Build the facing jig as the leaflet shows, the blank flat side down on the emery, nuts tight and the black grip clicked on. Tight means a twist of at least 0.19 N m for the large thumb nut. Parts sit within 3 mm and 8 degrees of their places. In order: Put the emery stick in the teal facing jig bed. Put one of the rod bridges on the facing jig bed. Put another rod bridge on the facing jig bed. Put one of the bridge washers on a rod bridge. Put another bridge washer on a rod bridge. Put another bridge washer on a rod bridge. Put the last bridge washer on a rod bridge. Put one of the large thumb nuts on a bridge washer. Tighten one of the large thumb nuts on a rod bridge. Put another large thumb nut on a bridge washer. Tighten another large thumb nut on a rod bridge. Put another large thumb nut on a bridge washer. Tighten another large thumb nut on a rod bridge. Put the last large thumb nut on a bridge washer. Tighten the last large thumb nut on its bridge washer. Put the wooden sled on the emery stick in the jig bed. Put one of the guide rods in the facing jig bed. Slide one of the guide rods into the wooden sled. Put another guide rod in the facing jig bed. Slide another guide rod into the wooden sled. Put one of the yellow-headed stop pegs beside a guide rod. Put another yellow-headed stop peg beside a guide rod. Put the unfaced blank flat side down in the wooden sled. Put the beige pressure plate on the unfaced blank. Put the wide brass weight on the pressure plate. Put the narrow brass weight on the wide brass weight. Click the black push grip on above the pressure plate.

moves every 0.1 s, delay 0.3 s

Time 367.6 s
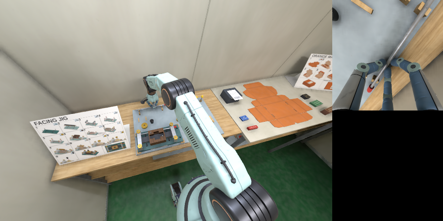C553 R474675394500600500475500597014t500487648i514508647m487508647e511574326

R511480493
R522481485
R533484477
R540487473
R542490472
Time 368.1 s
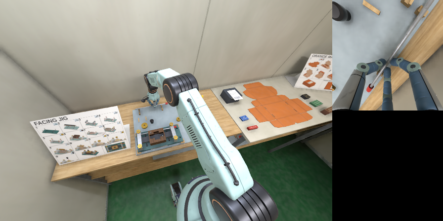C553 R480667391500600500475500597014t500487648i514507647m487507647e515563323

R543490471500500499500
R544490471
R543490471
R542490471
R542490471
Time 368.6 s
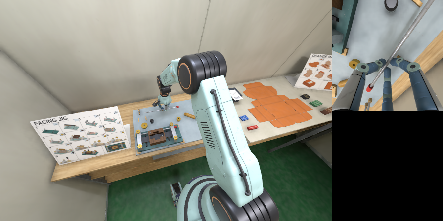C553 R502661376500600501475499597014t500487648i514507647m486507647e527541314

R543490472
R543491472
R543492471
R543495471499501499500
R543498471
